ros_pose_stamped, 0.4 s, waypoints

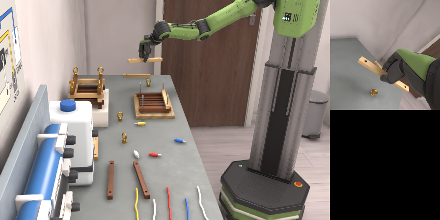R 409 -635 153, -1 -15 -99, -50 -85 13, 12, tips 14 34 125, 21 61 126, 4 61 126, -10 40 66. Base. Camera 2034 359 784, -80 -42 -43, -49 87 5
pose: {position: {x: 0.4094, y: -0.6354, z: 0.1528}, orientation: {x: 0.963, y: -0.261, z: 0.013, w: 0.073}}
gripper: {position: 0.0115}
thumb: {thumb_x: 0.0142, thumb_y: 0.0343, thumb_z: 0.1247}
index: {index_x: 0.0207, index_y: 0.0609, index_z: 0.1258}
middle: {middle_x: 0.0040, middle_y: 0.0607, middle_z: 0.1260}
ring: {ring_x: -0.0101, ring_y: 0.0404, ring_z: 0.0656}
base: {forward: 0.0000, left: 0.0000, turn_left: 0.000}

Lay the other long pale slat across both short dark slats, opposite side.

pose: {position: {x: 0.4550, y: -0.6136, z: 0.1650}, orientation: {x: 0.992, y: -0.113, z: 0.011, w: 0.057}}
gripper: {position: 0.0000}
thumb: {thumb_x: 0.0141, thumb_y: 0.0463, thumb_z: 0.1210}
index: {index_x: 0.0205, index_y: 0.0564, index_z: 0.1245}
middle: {middle_x: 0.0047, middle_y: 0.0549, middle_z: 0.1238}
ring: {ring_x: -0.0101, ring_y: 0.0404, ring_z: 0.0655}
base: {forward: -0.0002, left: 0.0000, turn_left: 0.000}
